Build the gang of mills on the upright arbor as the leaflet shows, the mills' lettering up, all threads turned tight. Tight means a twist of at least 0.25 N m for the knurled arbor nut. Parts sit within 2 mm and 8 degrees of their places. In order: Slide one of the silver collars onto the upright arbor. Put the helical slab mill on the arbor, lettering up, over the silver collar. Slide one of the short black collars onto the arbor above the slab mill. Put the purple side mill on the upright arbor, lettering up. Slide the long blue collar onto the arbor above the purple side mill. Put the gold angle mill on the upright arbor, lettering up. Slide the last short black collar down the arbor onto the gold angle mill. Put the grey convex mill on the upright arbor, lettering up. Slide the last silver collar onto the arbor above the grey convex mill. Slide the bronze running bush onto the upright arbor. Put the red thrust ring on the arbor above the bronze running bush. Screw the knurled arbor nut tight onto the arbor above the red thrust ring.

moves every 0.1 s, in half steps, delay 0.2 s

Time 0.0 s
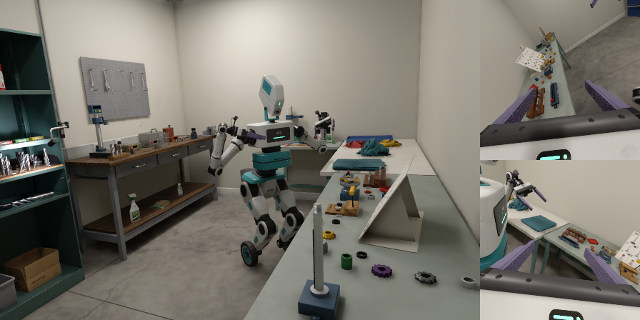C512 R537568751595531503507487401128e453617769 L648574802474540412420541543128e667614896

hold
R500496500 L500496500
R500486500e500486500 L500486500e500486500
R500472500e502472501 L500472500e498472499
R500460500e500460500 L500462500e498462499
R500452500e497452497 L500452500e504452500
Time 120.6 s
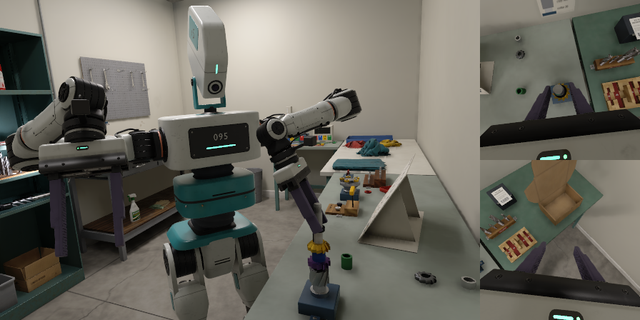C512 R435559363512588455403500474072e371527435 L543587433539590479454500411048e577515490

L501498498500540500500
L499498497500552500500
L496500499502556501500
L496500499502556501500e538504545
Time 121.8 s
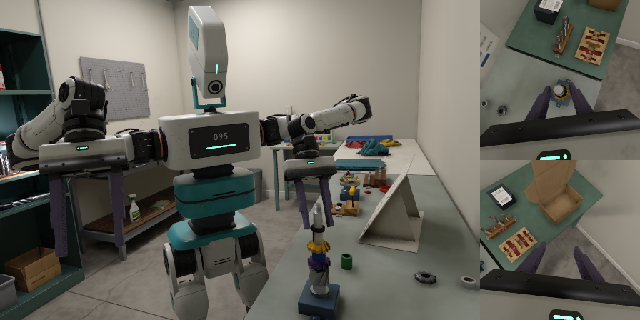C512 R435559363512588455403500474072e371527435 L541587433501590456400501498048e596521512

L500500500500516500460
L500500500500504500460
L500500500
hold
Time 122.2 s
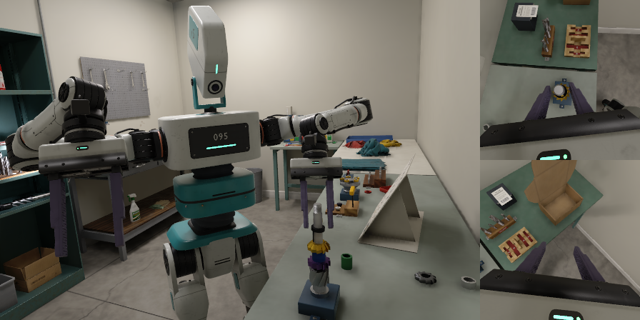C512 R435559363512588455403500474072e371527435 L541587432491590457402500521048e598522517

hold
L500500500500500500460
L502500501500500500490
L502500501500500500490
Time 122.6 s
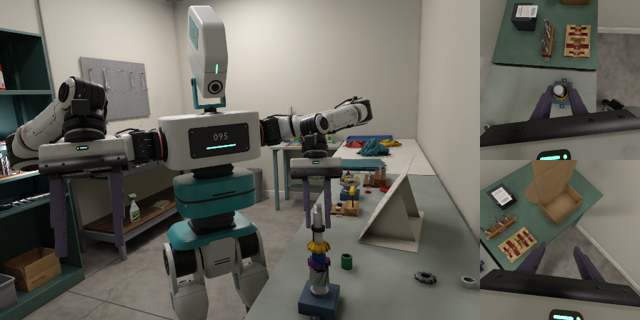C512 R435559363512588455403500474072e371527435 L541587432491590457402500521033e598522517

L502500501500500500490
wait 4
L502498501500486500500
L504496499500470500500
L504496499501456498500
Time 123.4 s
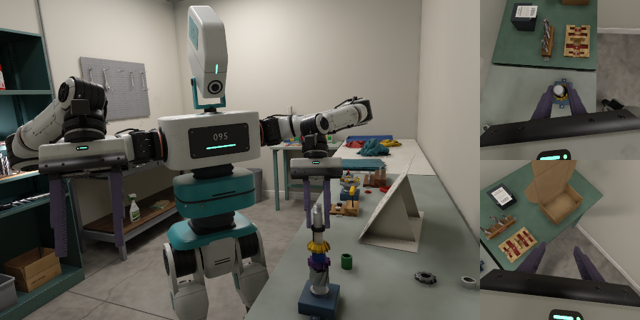C512 R435559363512588455403500474072e371527435 L541587432491590457402500521033e598523517

L504496501503448499500
L504498501500444500500e474478459
L506500502499444502500
L504500501499444502500
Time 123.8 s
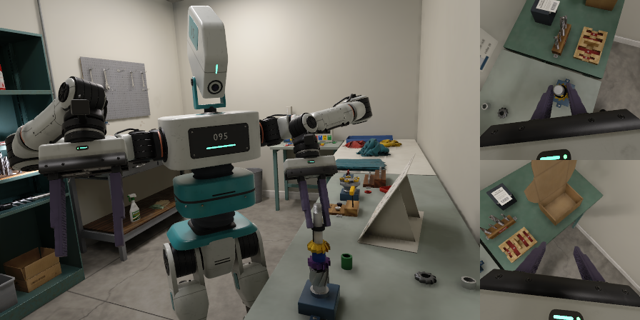C512 R435559363512588455403500474072e371527435 L541587432505590456400501491033e595520511

L504500501500442500500
L504500501500444500500e462484455
L503500503500448500500
L503500503500456500500
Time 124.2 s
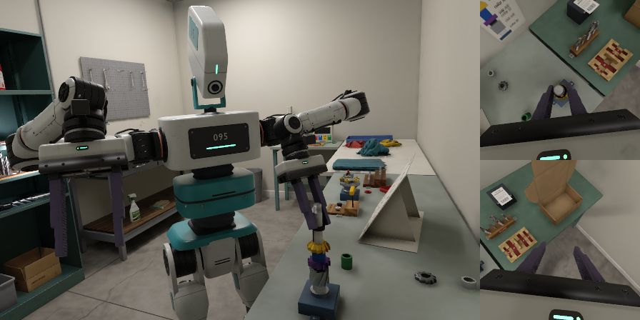C512 R435559363512588455403500474072e371527435 L542587433522590462414500450033e588516501

L502500501500468500500
L502502501499482502500
L502504501499492502500
L502512501
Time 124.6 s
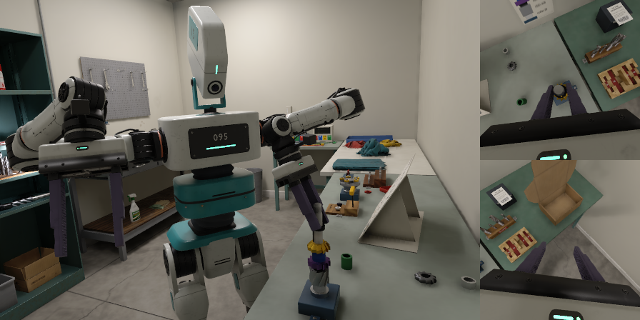C512 R435559363512588455403500474072e371527435 L543587433534590472435501424033e581515494

L500522500
L500532500
L500536500
L500530500
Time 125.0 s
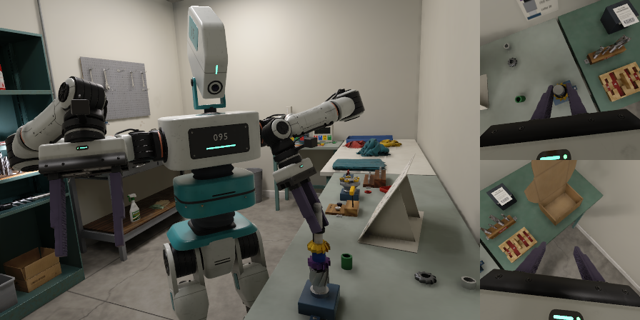C512 R435559363512588455403500474072e371527435 L543589433534590473438500422033e581516493

L500520500
L500510500
hold
L500504500500500500500
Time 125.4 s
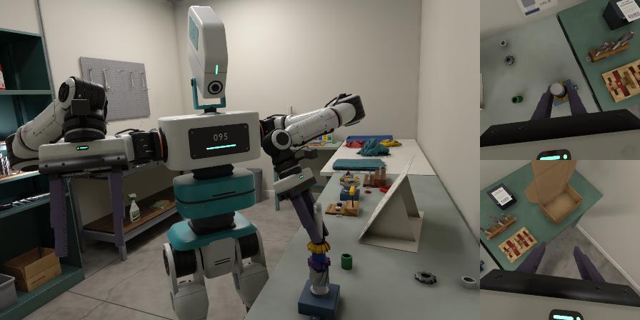C512 R435559363512588455403500474072e371527435 L543596433534590473438500422033e581519492

hold
L500504500500500500515
hold
hold
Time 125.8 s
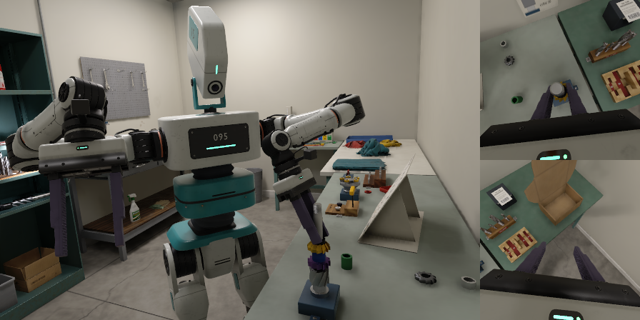C512 R435559363512588455403500474072e371527435 L543596433535590472438500422033e581519492

hold
L500494500
L500474500
L500450500
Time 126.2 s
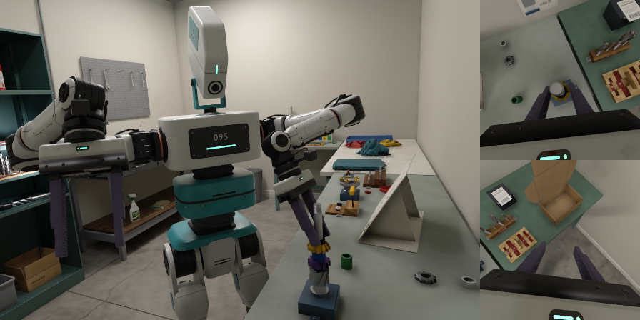C512 R435559363512588455403500474072e371527435 L543596433535590472438500422048e581519492

L500426500e497458514
L502410501500500500524
L511406504500496500500
L525414506502492501500
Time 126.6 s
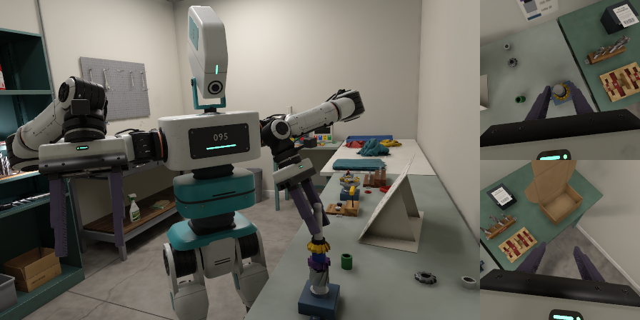C512 R435559363512588455403500474072e371527435 L543586433534590472438500422048e581514494

L557440513502482501500
L586470521500472500500
L600490523500468500500
L602494524500468500500
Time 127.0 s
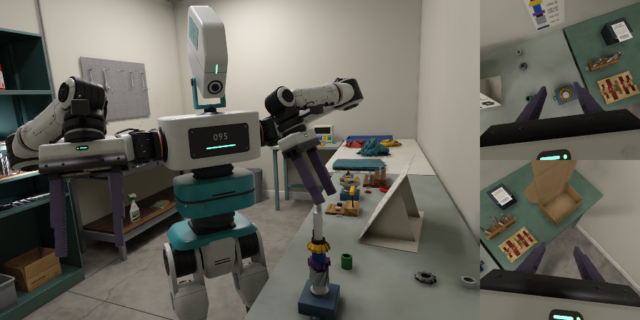C512 R435559363512588455403500474072e371527435 L549568435536590475443500418072e583507500

L600498523500468500500e528506543
L600500523500468500500e524506540
L600504523500466500500e522510535
L597514525500466500500
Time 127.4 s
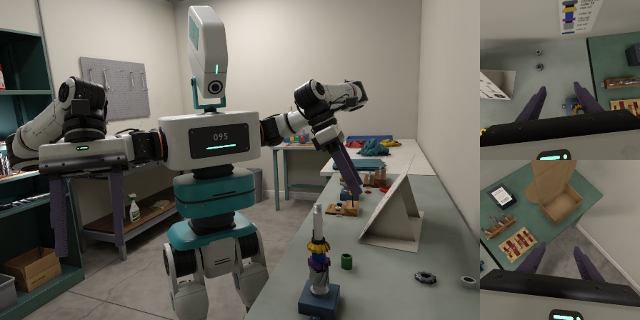C512 R435559363512588455403500474072e371527435 L571567440540590485465500406072e590509510

L585536523500466500500
L569560519500466500500
L558578516500466500500
L552584514500468500500
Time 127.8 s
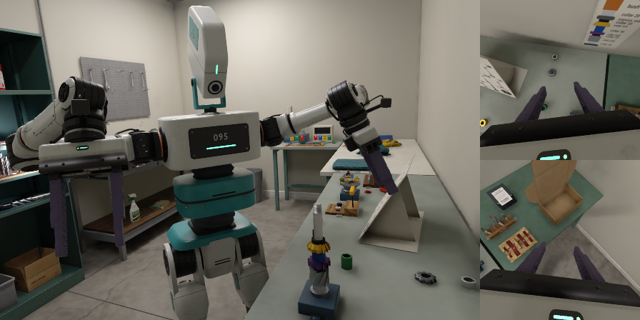C512 R435559363512588455403500474072e371527435 L592570445542591495490499400072e595513517

L551586513500468500500
L549586512500468500500
L548586514500468500500
L548586514500468500500e500532487
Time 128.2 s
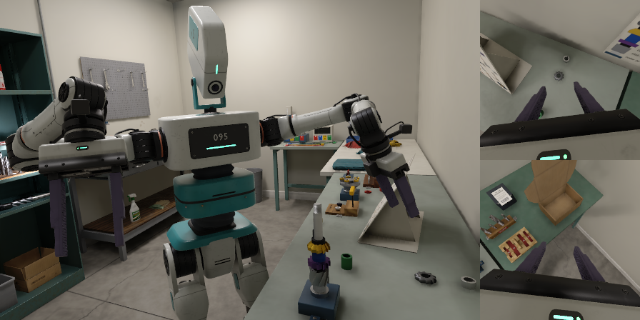C512 R435559363512588455403500474072e371527435 L604588449541591506516500401072e597521516

L548588514498470499500
L547586512498470499500
L545582511497470501500
L539576509497474501500
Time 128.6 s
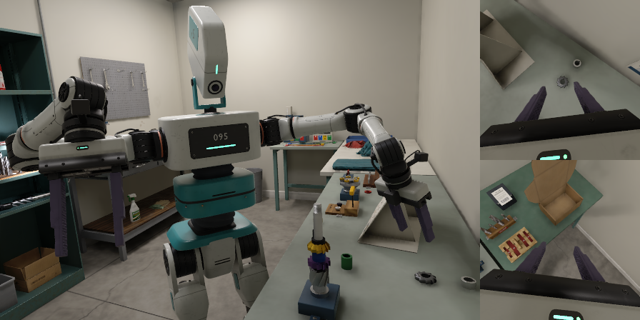C512 R435559363512588455403500474072e371527435 L615608452538591516539500408072e598529513

L523562506500486500500
L508546503500496500500
L500524500
L500508500498500499500
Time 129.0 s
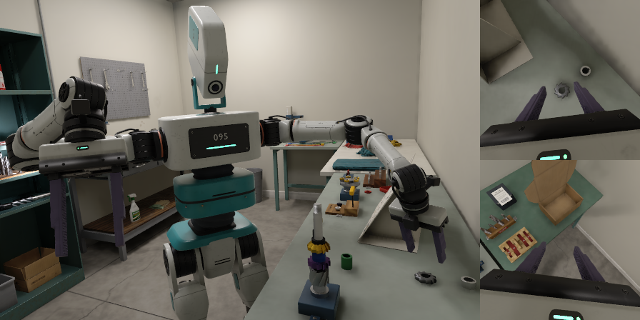C512 R435559363512588455403500474072e371527435 L623624454534591523556500417072e596538509

hold
hold
L503520499
L503542499
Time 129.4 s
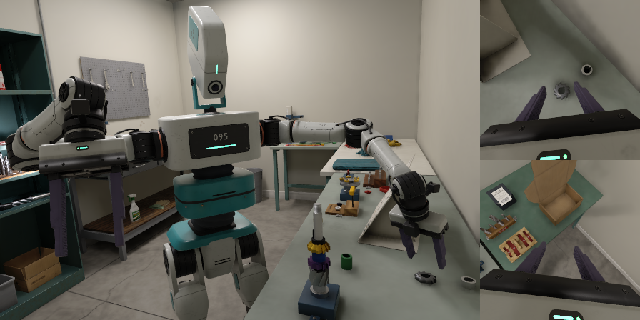C512 R435559363512588455403500474072e371527435 L623628454534591522556500417072e596539509

L502546501
L502538501
L500532500
L500528500
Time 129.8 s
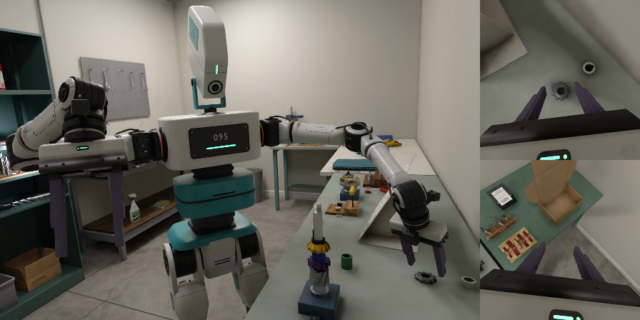C512 R435559363512588455403500474072e371527435 L624635454534591523556500417072e595543508

L500518500
hold
hold
L500500500500500500460
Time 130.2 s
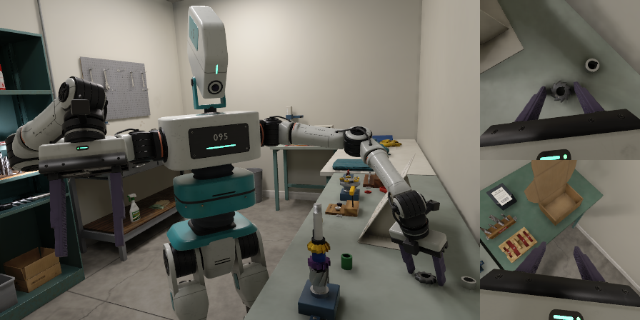C512 R435559363512588455403500474072e371527435 L624640454534591522556500417072e594546506

L500500500500500500460
L500500500500500500460
hold
L500500500500500500460
L500500500500500500490
L500494500500500500490
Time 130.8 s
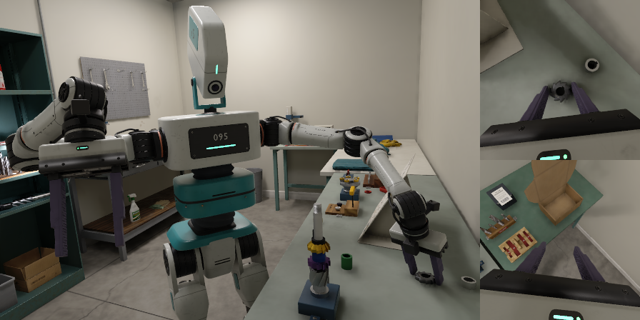C512 R435559363512588455403500474072e371527435 L624640454534591522556500417055e594546506

L498472499500502500490
L497450497500506500500
L486442491500526500500e514460520
L473448487502546501500
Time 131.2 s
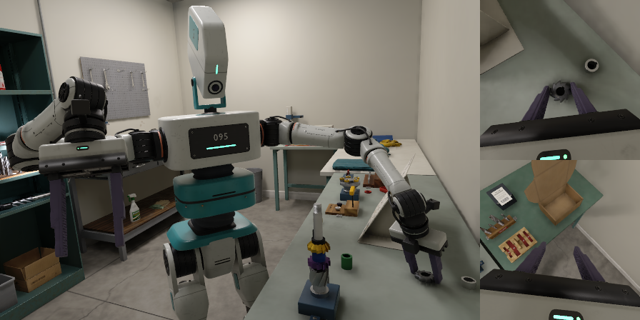C512 R435559363512588455403500474072e371527435 L624638454534591522555500417055e594545507

L468454483503554499500
L468458483500556500500
L468460483500556500500
L466460482500556500500
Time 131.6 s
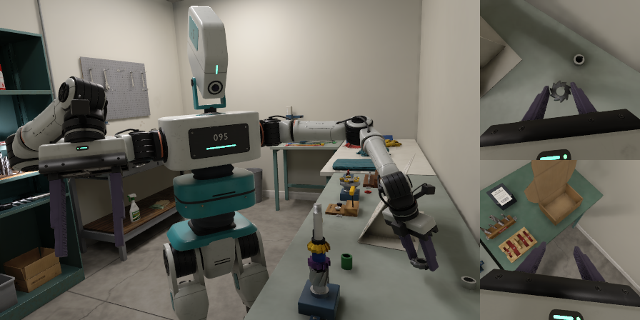C512 R435559363512588455403500474072e371527435 L619627451540591512529500404055e598537513

L465460480500558500500
L467460478502558501500e509480530
L468462476502556501500e506480525
L469462474500556500500e506480527
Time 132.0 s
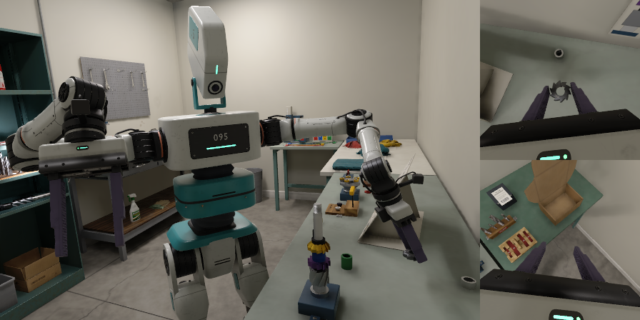C512 R435559363512588455403500474072e371527435 L611618447541591493485500401055e601532521

L470460471500556500500
L470458469500556500500
L471458467499558502500
L472460471500558500500
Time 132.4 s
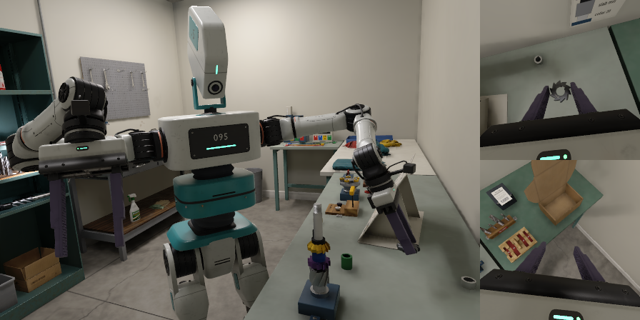C512 R435559363512588455403500474072e371527435 L605609441535591477445500417055e602528526

L469460474500558500500
L463460479500558500500
L461460485500556500500
L459460490500558500500e501490511
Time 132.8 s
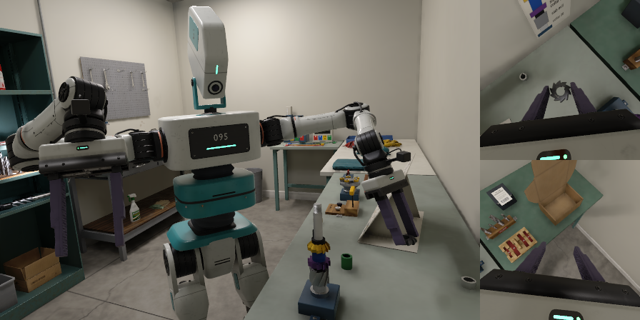C512 R435559363512588455403500474072e371527435 L598601435521591465414500448055e603527530

L455460495500558500500e499488508
L452460498500558500500
L451460502500558500500
L450458504500558500500
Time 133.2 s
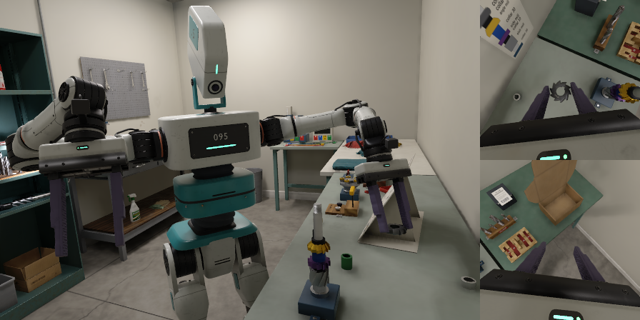C512 R435559363512588455403500474072e371527435 L589592433504591459401500490055e603525533

L449460508501558498500
L446460509500558500500
L446460509500556500500
L447462512500556500500
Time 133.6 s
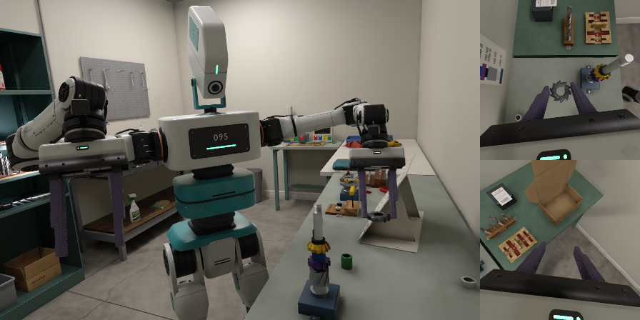C512 R435559363512588455403500474072e371527435 L577583434487591461406501533055e603524533

L447462514500558500500e492484474
L447460514500558500500
L449460514500556500500
L453466514500552500500
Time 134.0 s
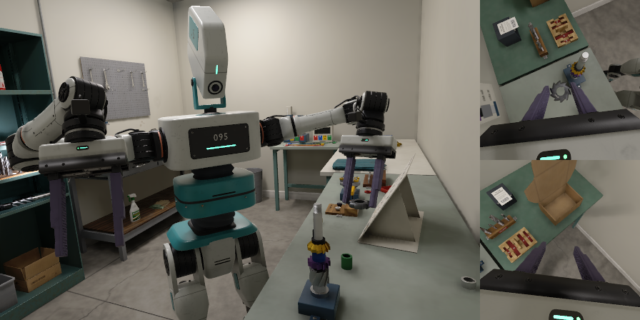C512 R435559363512588455403500474072e371527435 L566574436472591471429500570055e601522529

L463472511500542500500
L474480508500528500500
L486490504500514500500
L496496501
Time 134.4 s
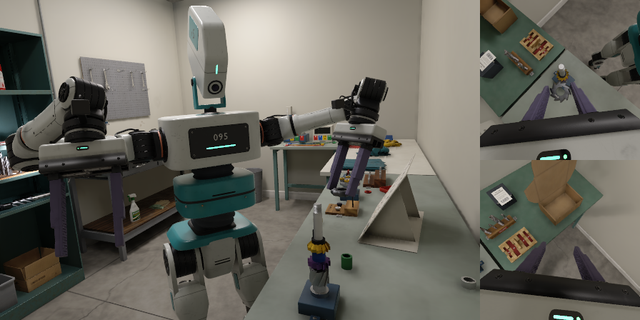C512 R435559363512588455403500474072e371527435 L556567439463591483460500592055e599520522

hold
hold
L478502490500500500500
L453504482
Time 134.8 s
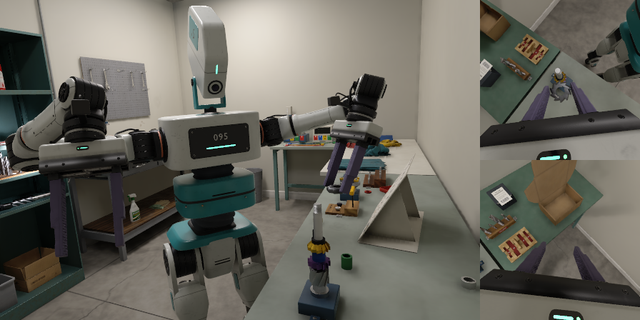C512 R435559363512588455403500474072e371527435 L554566439462591486466500594055e598519520

L442504478501502498500
L442506478e482488466
L457514483e487492477
L477522492499500502500
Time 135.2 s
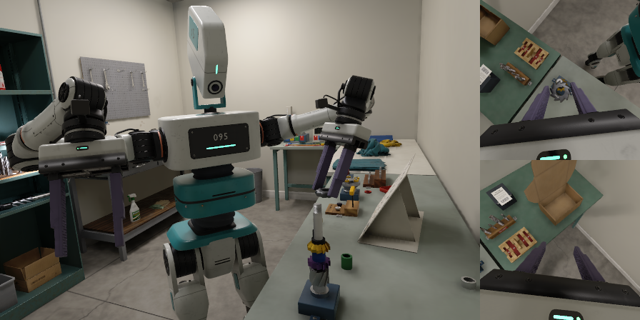C512 R435559363512588455403500474072e371527435 L544567435462592487467500594055e596518515

L492530497
L498532499
L500532500
L500534500
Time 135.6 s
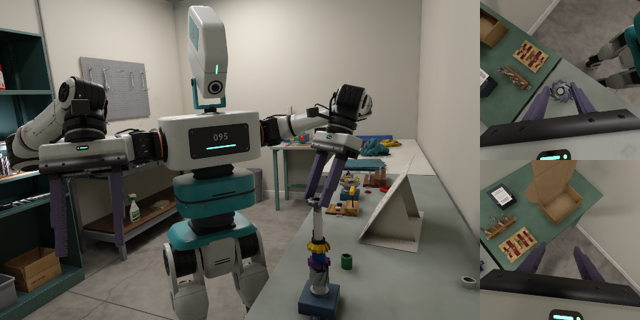C512 R435559363512588455403500474072e371527435 L539572434462591487467500594055e595519511

L500544500
L502554501
L502550501
L502544501
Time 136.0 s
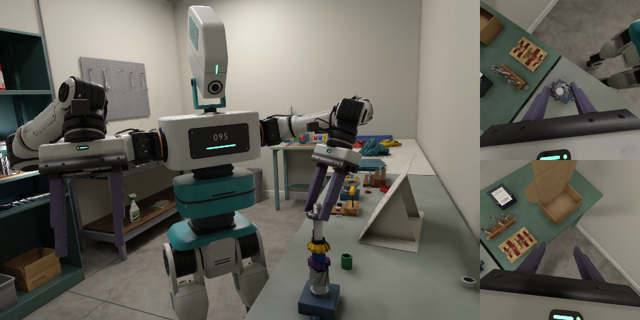C512 R435559363512588455403500474072e371527435 L539581434462591487467500594055e595522511

L502538501
L502532501
L502524501
L502516501
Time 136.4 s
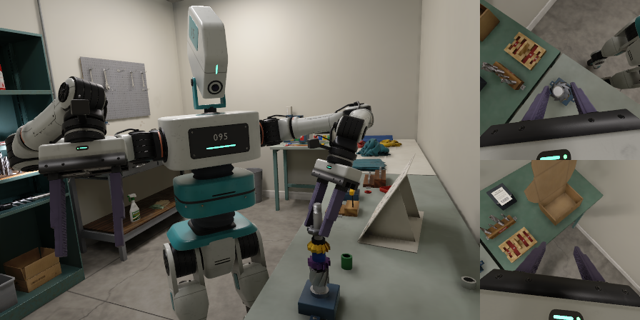C512 R435559363512588455403500474072e371527435 L539591434462591487467500594055e596527511

L502510501
hold
hold
L502504501501500498515
Le498490499
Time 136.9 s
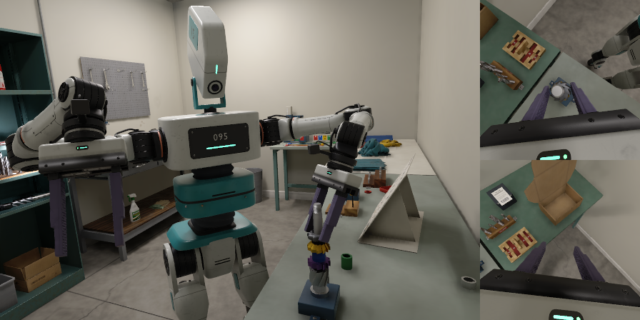C512 R435559363512588455403500474072e371527435 L539593434461591486467500594055e597528511

hold
hold
hold
hold
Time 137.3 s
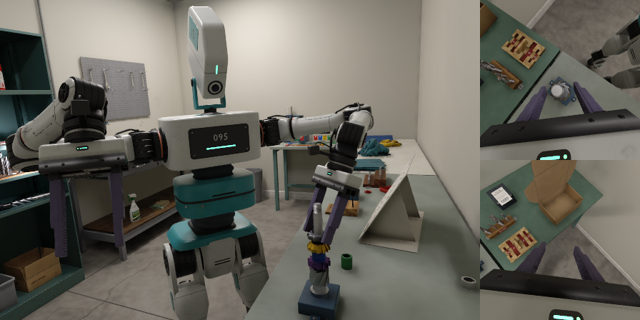C512 R435559363512588455403500474072e371527435 L539594434462591487467500594070e596527511

L498486499
L500462500
L500436500
L500414500
L511410499500494500480
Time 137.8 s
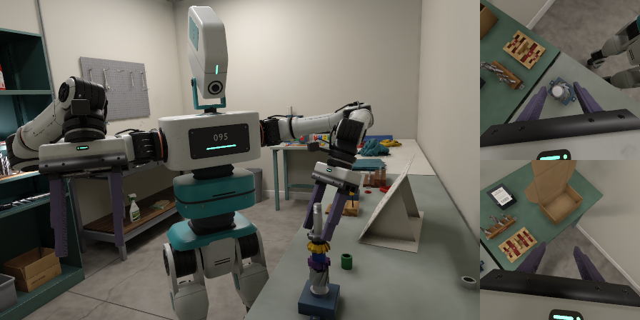C512 R435559363512588455403500474072e371527435 L539590434462592487467500594070e596526511

L530420500499480502500
L555444500499466502500
L575474502501454503500
L586496502500446500500e519496555
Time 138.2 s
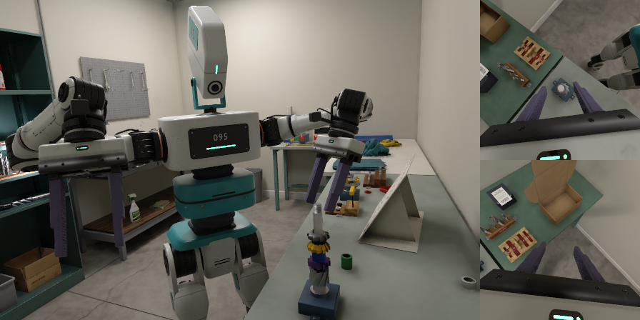C512 R435559363512588455403500474072e371527435 L542572434463591483460501592060e596520514

L589502501500444500500e517496556
L589500501500444500500
L590500501500444500500
L592500502498446499500
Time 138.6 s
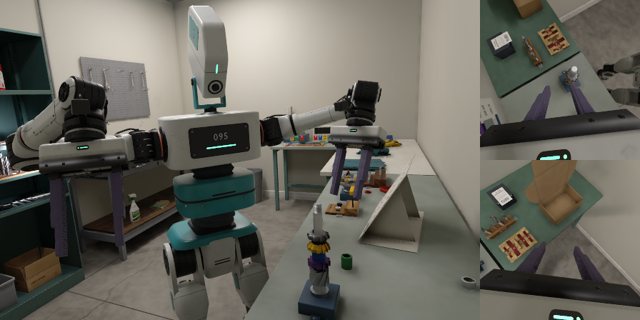C512 R435559363512588455403500474072e371527435 L560569434471591470429500570050e600518525

L592500504498446499500
L592500504498444499500
L592500504498444499500
L589504505500444500500
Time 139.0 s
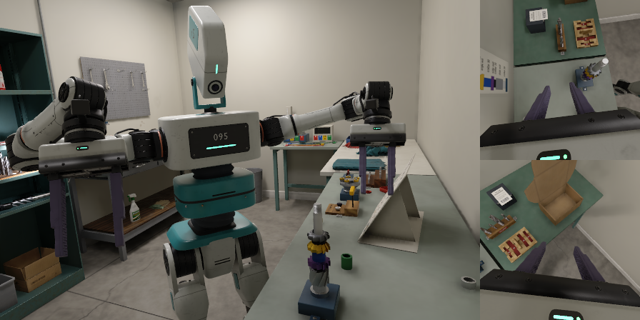C512 R435559363512588455403500474072e371527435 L580569435485591460406500535050e602520534

L587510506500444500500e500496513
L578524506499446497500
L570544507499446497500
L561562506500444500500
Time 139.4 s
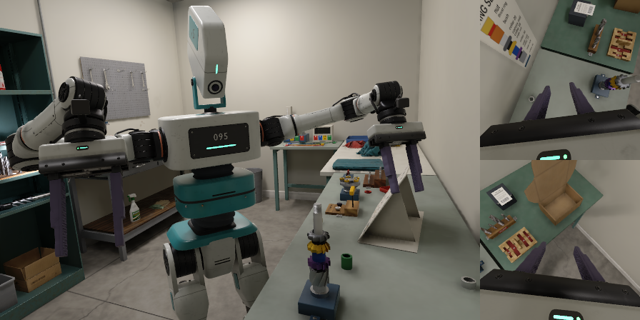C512 R435559363512588455403500474072e371527435 L600570436503590457400499492050e603520539

L559568507500444500500
L557566507499444497500
L556566509499444497500
L556568509498444499500e498508470
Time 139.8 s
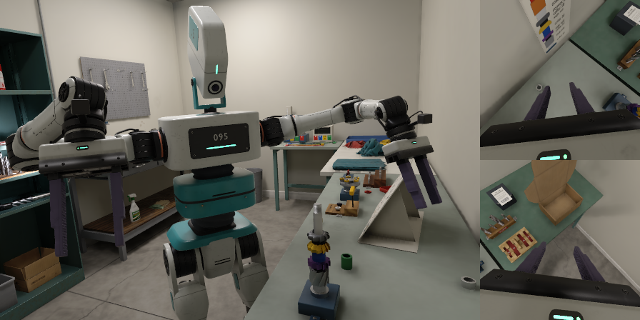C512 R435559363512588455403500474072e371527435 L615582437520590462412500452050e603523538

L556568509498444499500e496508463
L554566508499444497500e494514456
L554568510499444497500e491518451
L554568510498446499500
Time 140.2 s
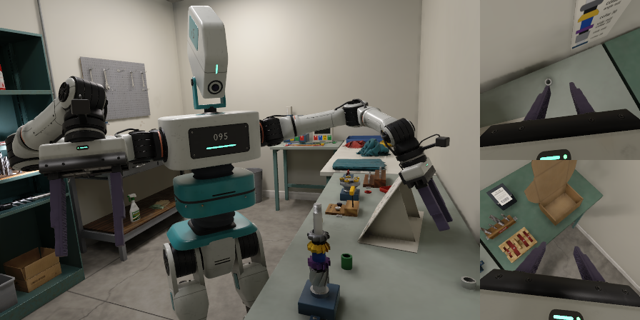C512 R435559363512588455403500474072e371527435 L627597439535590474440500420050e602525531

L554566510498446499500
L551564511501446498500
L547564510501448498500
L535560508499462497500
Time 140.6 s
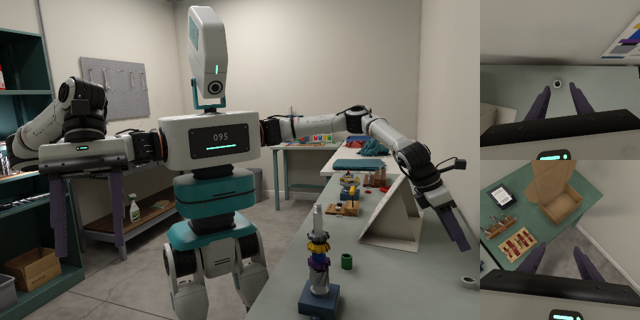C512 R435559363512588455403500474072e371527435 L639612441543589490478500402050e600530519

L518552504499480497500
L506534502
L500514500500500500500
hold
